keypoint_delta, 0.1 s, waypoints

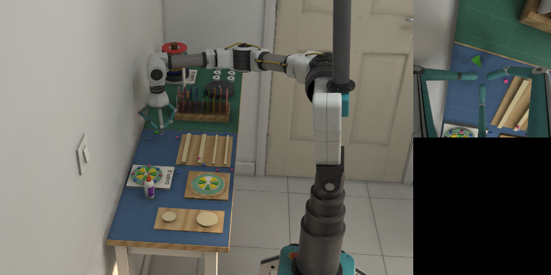R -187 1325 2004, 2 100 -1, 95 -2 -32, 22, tips 0 -17 168, 15 9 167, -15 8 168. Base. Camera 2099, 0 56 83, 100 0 0

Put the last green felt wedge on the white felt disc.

R484513530505499507490501495t500500500i500500500m500500500 B500499500
